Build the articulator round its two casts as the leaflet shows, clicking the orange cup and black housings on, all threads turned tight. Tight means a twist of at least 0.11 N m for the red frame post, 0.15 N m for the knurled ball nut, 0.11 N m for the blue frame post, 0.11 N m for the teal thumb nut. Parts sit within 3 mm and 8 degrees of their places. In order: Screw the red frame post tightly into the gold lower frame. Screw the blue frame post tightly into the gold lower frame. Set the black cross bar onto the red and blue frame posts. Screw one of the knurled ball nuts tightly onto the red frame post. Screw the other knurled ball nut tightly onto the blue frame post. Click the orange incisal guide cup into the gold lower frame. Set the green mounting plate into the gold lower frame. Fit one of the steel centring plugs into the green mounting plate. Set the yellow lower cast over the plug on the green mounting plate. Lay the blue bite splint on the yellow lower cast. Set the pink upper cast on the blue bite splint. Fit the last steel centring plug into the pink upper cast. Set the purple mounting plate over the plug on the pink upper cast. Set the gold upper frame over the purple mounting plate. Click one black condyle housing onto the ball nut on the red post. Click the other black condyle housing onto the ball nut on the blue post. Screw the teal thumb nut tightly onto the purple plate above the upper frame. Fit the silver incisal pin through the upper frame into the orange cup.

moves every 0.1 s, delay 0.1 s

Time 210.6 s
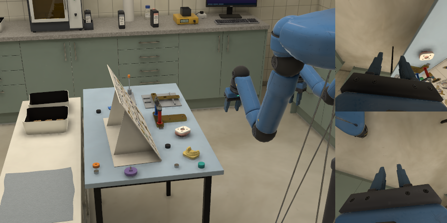C525 R675744794500600500431500572033e694699717 L579727738491594533403500476046e601711651

B499520501
B498527501
B497533501
B497540501
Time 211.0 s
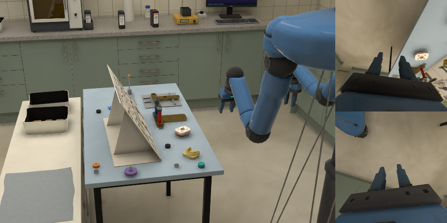C525 R664744789500600500431500572033e683698712 L569727733491594533403500476046e591711645

B496545502
B496549502
B496553501
B496556501
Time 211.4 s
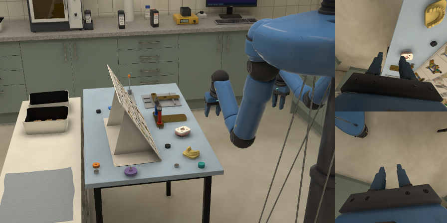C525 R647744780500600500430500572033e669698705 L552727724491594533403500475046e577711637

B496558502
B496559502
B496559502
B496558502
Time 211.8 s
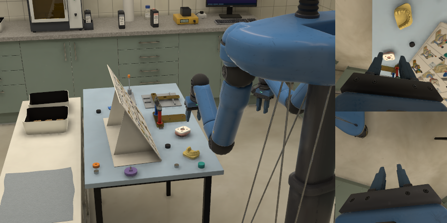C525 R620744765500600500430500571033e640698689 L525727709491594533403500475046e548711622

B496556502
B496553501
B496549501
L501499500 B496545502
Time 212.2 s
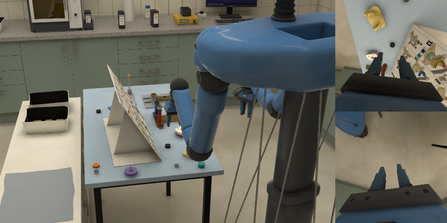C525 R598744754500600500429500571033e619698678 L503727697491594533403500474046e527711610

B497539502
B498533501
B498527500
B498521500
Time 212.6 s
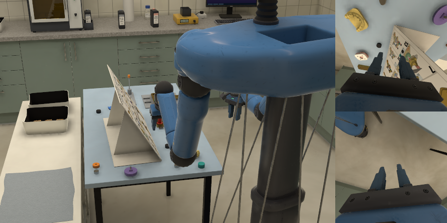C525 R584744746500600500429500571033e605698670 L489727689491594533403500474046e513711602

B499513501
hold
hold
hold
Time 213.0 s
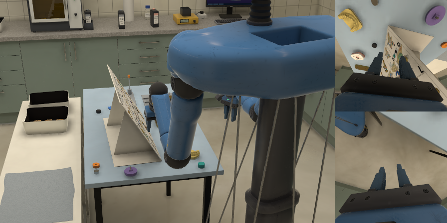C525 R581744745500600500429500570033e602698669 L486727687491594533403500474046e510711600

hold
hold
hold
L496497491500503500500
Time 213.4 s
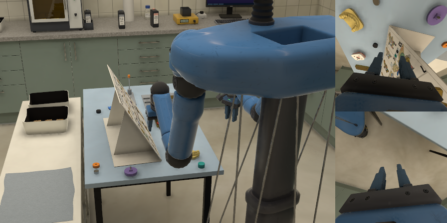C525 R581744745500600500429500570033e602698669 L487727687491594533403500474046e510711600

L495493482499506499500
L493492474498510499500
L491494468497512500500
L488503464497513500500
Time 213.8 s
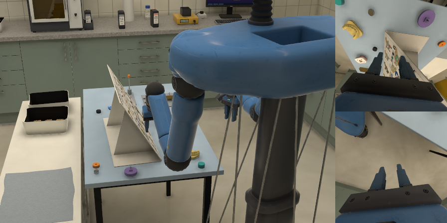C525 R581744745500600500429500570033e602698669 L483724676496595532401500487046e509712595

L486513461496515499500
L484520458496517500500
L481523457496519501500
L478526458495521501500
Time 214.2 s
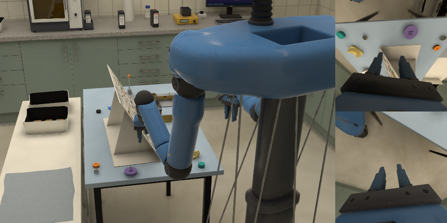C525 R581744745500600500429500570033e602698669 L477731661503596527400500510046e510714586

L475528462494523501500
L470527469494525502500
L464525476494527503500
L461519487495527503500
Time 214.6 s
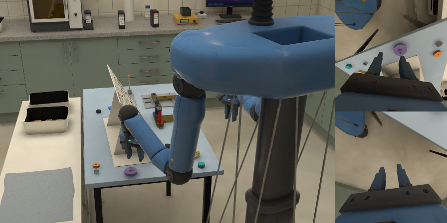C525 R581744745500600500429500570033e602698669 L463744644510598516413500550046e509715581

L460513499495527504500
L457506511495527505500
L456503521496526505500
L458506528497523505500
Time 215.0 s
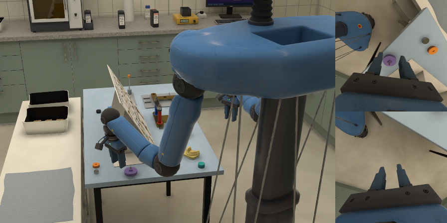C525 R581744745500600500429500570033e602699669 L444748648509599506441500581046e496710592

L460511532498521505500
L463512534498520505500
L467512533499518504500
L472510529499514504500
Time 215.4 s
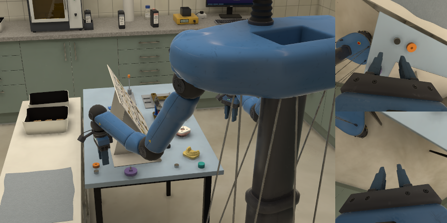C525 R581744745500600500429500570033e602699669 L427754662504600501468501595046e482701606

L477507525500511504500
L483505520500509503500
L489503514500506502500
L495501507501503501500
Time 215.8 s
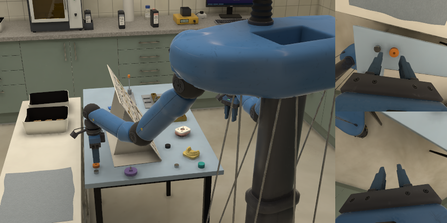C525 R581744745500600500429500570033e602699669 L420757670501600499481501598046e475692614

L498500502
L500500500
hold
hold
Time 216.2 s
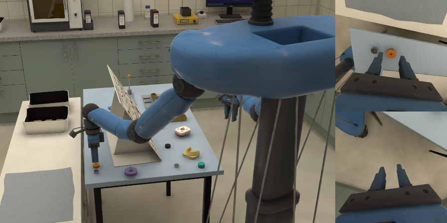C525 R581744745500600500429500570033e602698669 L419757671500600500482500598046e475692615

hold
L500500501
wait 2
L501499500
hold
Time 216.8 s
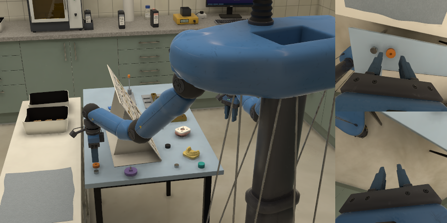C525 R581744745500600500429500570033e602698669 L419757671500600500482500598046e475692615

L500500500
hold
hold
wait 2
L500506499
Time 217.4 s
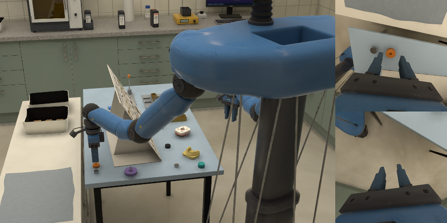C525 R581744745500600500429500570033e602698669 L419757671500600500482500598046e475692615

L500513499500500501500
L500517499
L501518500
L500514500
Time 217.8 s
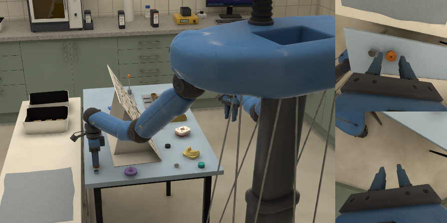C525 R581744745500600500429500570033e602698669 L419764671500600500482500598046e475692615

L500510500
L500505500
hold
hold
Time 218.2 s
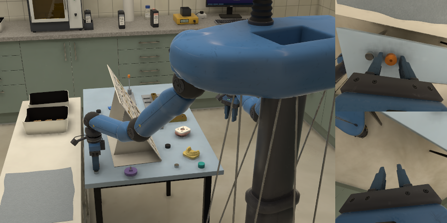C525 R581744745500600500429500570033e602698669 L419767671500600500482500598046e474691616

L500500499500500500460
L500500499500500500460
L500500500500500500460
hold
L500499500500500500467
hold
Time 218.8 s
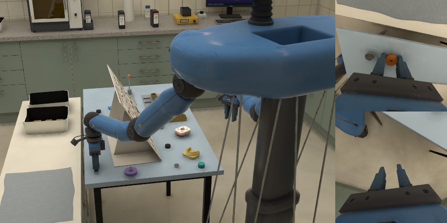C525 R581744745500600500429500570033e602698669 L419767671500600500482500598031e474691616

hold
hold
L500491500
L501483499
L503481494
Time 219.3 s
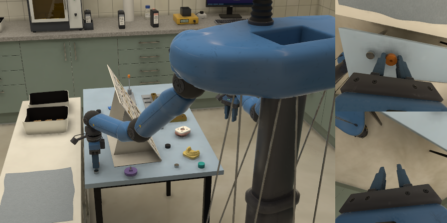C525 R581744745500600500429500570033e602698669 L419765671499600500482500598031e475691615

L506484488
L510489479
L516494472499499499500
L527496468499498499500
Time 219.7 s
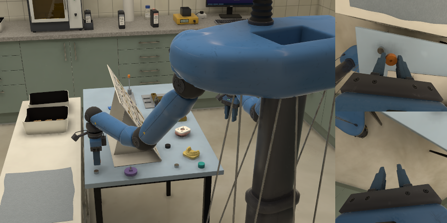C525 R581744745500600500429500570033e602698669 L424758663500600500481500598031e481700607

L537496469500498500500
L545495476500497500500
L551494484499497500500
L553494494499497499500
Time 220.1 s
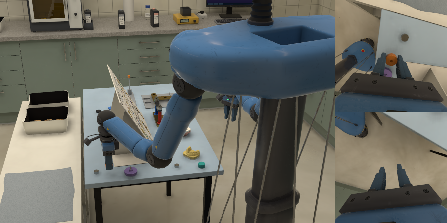C525 R581744745500600500429500570033e602698669 L439756652499600500478500597031e493708597

L554495503500497499500
L553496509500496499500
L552497514500496499500
L551497518500497499500
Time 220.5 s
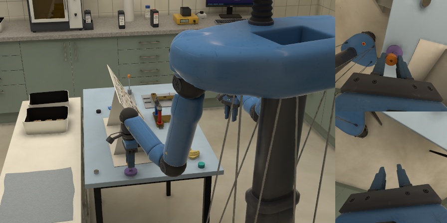C525 R581744745500600500429500570033e602698669 L466754655499600500472500596031e507713589

L550497521500497500500
L549498524500496500500
L548498525500496499500
L548497527500497499500
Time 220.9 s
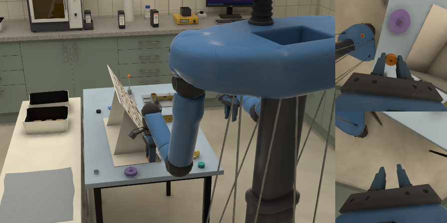C525 R581744745500600500429500570033e602698669 L487752665499600500467500594031e512713591

L548498528500497499500
L547498528500496499500
L546497528501496499500
L544497527501497500500
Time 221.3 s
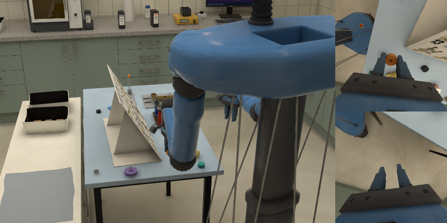C525 R581744745500600500429500570033e602698669 L508751677500600499462500592031e516711600

L541497525500497500500
L535498522
L529498518501498499500
L521498512
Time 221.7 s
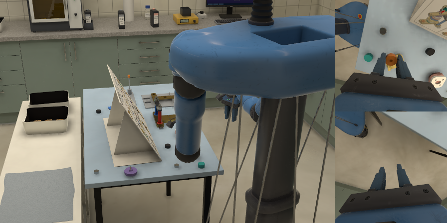C525 R581744745500600500429500570033e602698669 L523751685499600499459500591031e519708607

L515499508500499500500
L508500504
L502499502
hold
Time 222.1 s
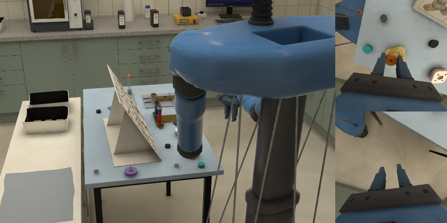C525 R581744745500600500429500570033e602698669 L528750689499600499457500590031e522707611

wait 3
L500500499
hold
L500499499
hold
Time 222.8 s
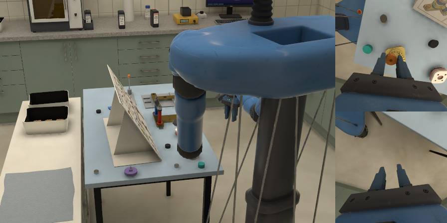C525 R581744745500600500429500570033e602698669 L528750688499600499457500590031e522707611

hold
hold
B500496501
B501490504
B502484507
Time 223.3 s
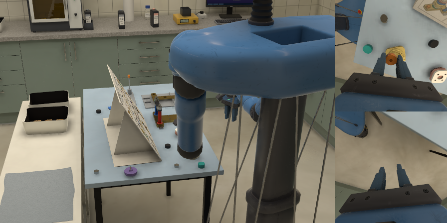C525 R581744746500600500429500570033e603698670 L528750689500600500457500590031e523707611

B503478509
B503471511
B504465513
B505460516
